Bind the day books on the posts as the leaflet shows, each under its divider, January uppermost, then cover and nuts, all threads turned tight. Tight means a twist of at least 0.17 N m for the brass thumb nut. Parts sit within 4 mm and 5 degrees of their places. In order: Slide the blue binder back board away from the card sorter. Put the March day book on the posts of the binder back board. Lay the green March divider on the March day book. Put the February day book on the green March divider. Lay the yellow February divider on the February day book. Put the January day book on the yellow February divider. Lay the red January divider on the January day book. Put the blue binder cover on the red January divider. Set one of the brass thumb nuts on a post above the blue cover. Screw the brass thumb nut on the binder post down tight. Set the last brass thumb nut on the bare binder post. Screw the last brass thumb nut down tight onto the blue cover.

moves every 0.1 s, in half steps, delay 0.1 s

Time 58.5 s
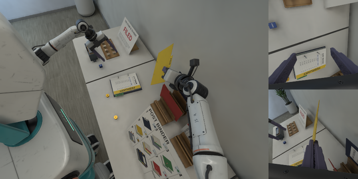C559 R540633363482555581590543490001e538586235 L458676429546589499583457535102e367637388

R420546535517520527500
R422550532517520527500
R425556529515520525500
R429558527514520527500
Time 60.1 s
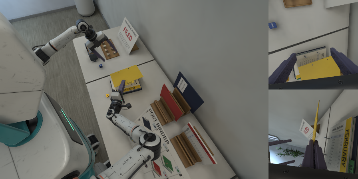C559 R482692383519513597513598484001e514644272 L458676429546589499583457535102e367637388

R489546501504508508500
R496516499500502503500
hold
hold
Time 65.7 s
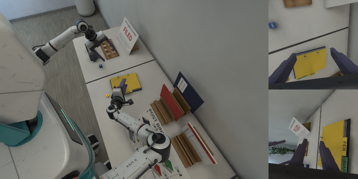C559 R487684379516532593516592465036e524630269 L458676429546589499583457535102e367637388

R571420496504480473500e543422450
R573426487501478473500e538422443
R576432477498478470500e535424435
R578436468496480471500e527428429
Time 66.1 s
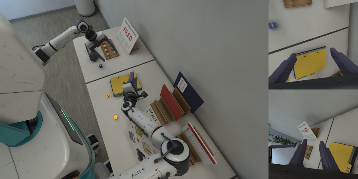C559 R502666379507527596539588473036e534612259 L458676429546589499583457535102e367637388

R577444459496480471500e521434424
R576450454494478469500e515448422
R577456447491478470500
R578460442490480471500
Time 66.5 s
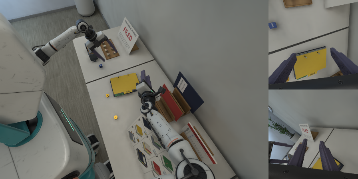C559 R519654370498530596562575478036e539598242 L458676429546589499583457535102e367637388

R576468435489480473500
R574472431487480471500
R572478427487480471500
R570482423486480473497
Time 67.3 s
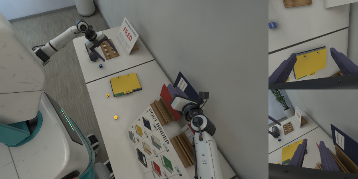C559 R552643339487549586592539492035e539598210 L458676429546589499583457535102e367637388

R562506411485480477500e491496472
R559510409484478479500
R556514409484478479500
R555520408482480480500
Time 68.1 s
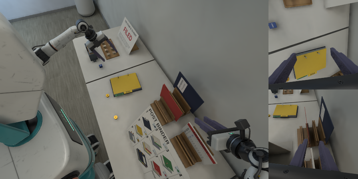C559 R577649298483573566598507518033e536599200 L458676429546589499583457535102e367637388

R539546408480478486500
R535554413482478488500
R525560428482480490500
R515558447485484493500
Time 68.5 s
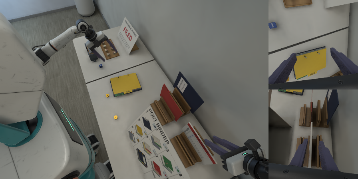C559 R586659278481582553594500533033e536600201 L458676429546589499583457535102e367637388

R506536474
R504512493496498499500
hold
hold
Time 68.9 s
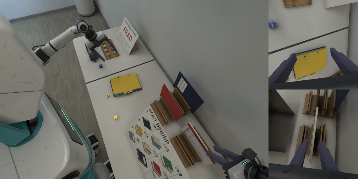C559 R588667271480586546591500540033e537602203 L458676429546589499583457535102e367637388

R494520511
R491538521500500500497
R491544524
R492540522
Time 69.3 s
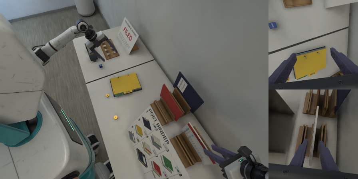C559 R587671273480587545591500541033e537603204 L458676429546589499583457535102e367637388

R491538521
R490534518
R496520512
R499506504
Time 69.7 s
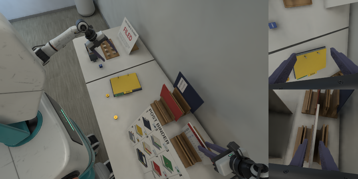C559 R585679277480587546591500541033e538606206 L458676429546589499583457535102e367637388

R500500500500500500496
R500500497500500500470
Re500492503
R500500500
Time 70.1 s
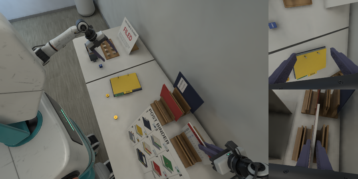C559 R585680278480587546591500541006e538606206 L458676429546589499583457535102e367637388

hold
hold
hold
R500470500
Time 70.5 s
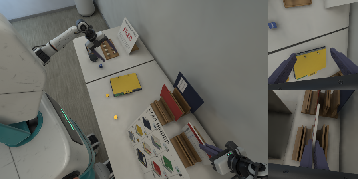C559 R585680278480587546591500541006e538605206 L458676429546589499583457535102e367637388

R500440503
R501414511503506503500
R501406524506512505500
R496406543511520509500
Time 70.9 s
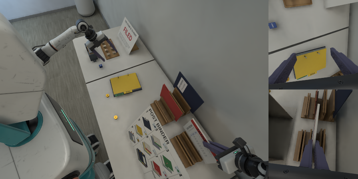C559 R585666279480586547593501537006e538601205 L458676429546589499583457535102e367637388

R491410562514526511500
R481420574514528514500
R470430584516528518500e499480504
R462442588518526520500e501482506
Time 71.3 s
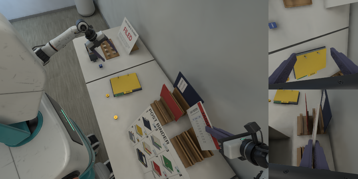C559 R582648293483579558598507519006e537597205 L458676429546589499583457535102e367637388

R457450591518526520500
R451458592516524521500
R445464592516522521500
R440474590516522521500
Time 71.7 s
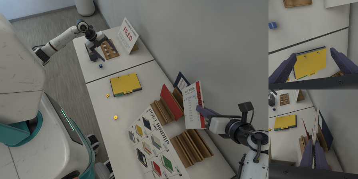C559 R572638313484569571598521502006e537594206 L458676429546589499583457535102e367637388

R436480588515520523500
R435486586517518524500e503494518
R433492585517518524500
R430498582515518523500
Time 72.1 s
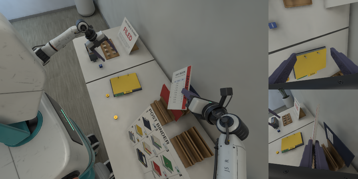C559 R558634333484557580592538491006e538593209 L458676429546589499583457535102e367637388

R427504580515518523500
R426508579515518523500
R425514576515516525500
R425518573515516525500
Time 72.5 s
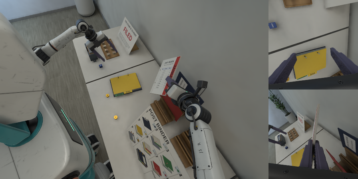C559 R542635350487545588582555484006e539592216 L458676429546589499583457535102e367637388

R423524569514516524500
R423528566514518524500
R424534562514518524500
R423542556514518524500e493514587
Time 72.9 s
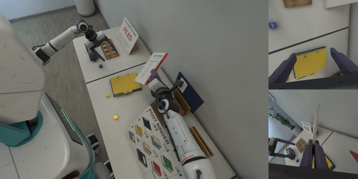C559 R525640365491533594567572481006e538588231 L458676429546589499583457535102e367637388

R425546555514518527500e493540587
R427552549514518527500
R428556544513518526500
R430560538513520526500
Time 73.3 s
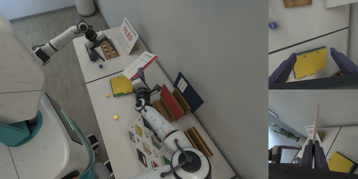C559 R510650376498524597550584480006e536594251 L458676429546589499583457535102e367637388

R432566533513520526500e472594570
R436574528513518526500e462604562
R441580522511518524500e454608553
R447586514508520525500e447606542
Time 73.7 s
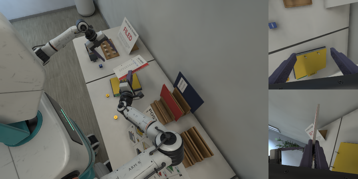C559 R494667384511515598527595483006e529615267 L458676429546589499583457535102e367637388

R452592508507518523500e444602531
R462594502508516519500e440596520
R470598499506514515500e440588510
R481592498504508511500e447570505
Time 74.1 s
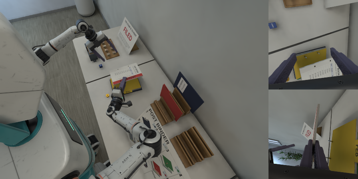C559 R485687385522512597509599485006e517638274 L458676429546589499583457535102e367637388

R490580497502504507500
R497548497499502504500
hold
R500500500
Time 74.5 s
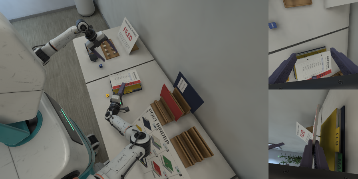C559 R482701385525513596504599486006e507650275 L458676429546589499583457535102e367637388

hold
R500500500501500498500
R500502500
R500508497501500498500
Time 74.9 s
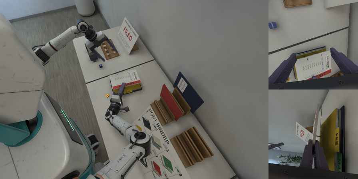C559 R482702385525513596504599486006e507650275 L458676429546589499583457535102e367637388

R500510497501500498500
R500510497
R498512499
R500512500
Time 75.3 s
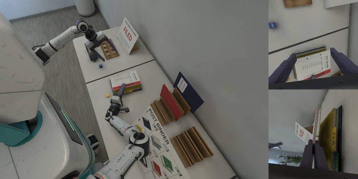C559 R482704384525512596505599486006e506651274 L458676429546589499583457535102e367637388

R500514500
R500514500
R499510502
hold
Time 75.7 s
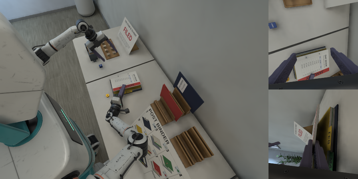C559 R482707384525512596505599486006e505653274 L458676429546589499583457535102e367637388

hold
hold
R500500500500500500525
hold
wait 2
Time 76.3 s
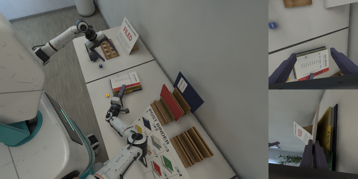C559 R482707384525513596505599486006e504653274 L458676429546589499583457535102e367637388

hold
hold
hold
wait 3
R500500500489500501500
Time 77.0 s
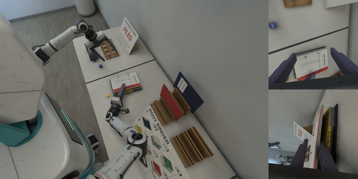C559 R482707385525512596505599486032e504653274 L458676429546589499583457535102e367637388

R500502497478500505500
R499502489470500509500e533458507
R495498478467500509500
R489482457469496506500
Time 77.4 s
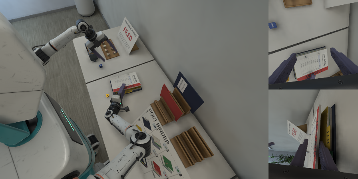C559 R482707383524527593501596472032e509648275 L458676429546589499583457535102e367637388

R486464445477492502500
R498434467491484492500
R513412500501476483500e546420491
R523412516505472478500e542414490
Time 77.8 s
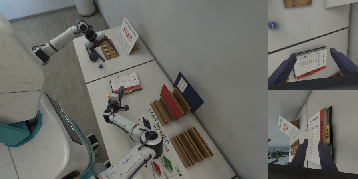C559 R480699375518542589504590457031e519636272 L458676429546589499583457535102e367637388

R527420514505470478500e537420483
R529428508503472477500e534426474
R531434507505472475500e528430472
R532442505503472474500
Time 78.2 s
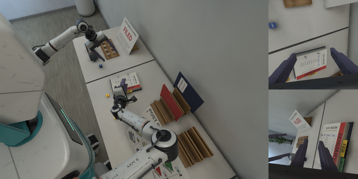C559 R486681377505537593528589463031e528618269 L458676429546589499583457535102e367637388

R536450501500472474500
R537452496500472474500
R539456493500474474500
R540460489499474473500
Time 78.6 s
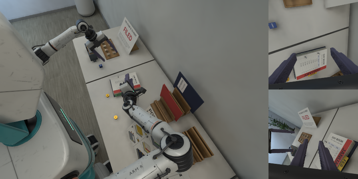C559 R493669378492536593552581473031e533604262 L458676429546589499583457535102e367636388

R541464487499474473500
R544470484497474472500
R546472481496474473503
R547476477496474473500
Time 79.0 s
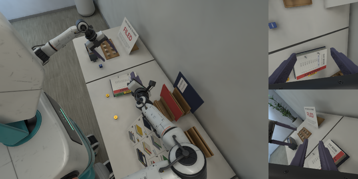C559 R503662375482539590572568484031e536596253 L458676429546589499583457535102e367636388

R550480474496476473500
R551484469494476472500
R553488466493476471503
R556492463491476472500
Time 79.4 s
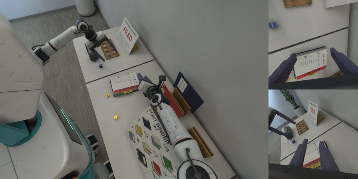C559 R514657369475547584586551497034e539596243 L458676429546589499583457535102e367636388

R557494459490476474500
R559498456490476474500
R562502452489476473500
R564508449489476473500
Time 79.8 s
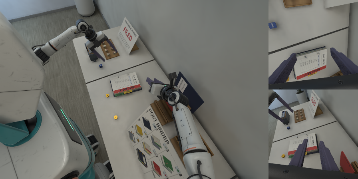C559 R527656360471558576594532511034e540598236 L458676429546589499583457535102e367636388

R568510445487478474500
R571514442485478475500
R573518438483480473500
R576524433480480474500
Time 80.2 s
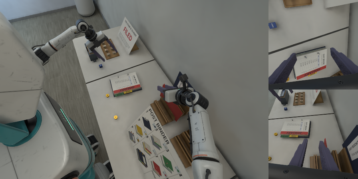C559 R542658348472571565596514526034e540597233 L458676429546589499583457535102e367636388

R577530431479482475500
R568534442481484479500
R552534455483488483500
R529522474489494491500
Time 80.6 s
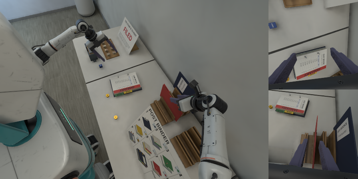C559 R558664334478583551592502538034e540597233 L458676429546589499583457535102e367636388

R509508492
hold
hold
hold
R496520512
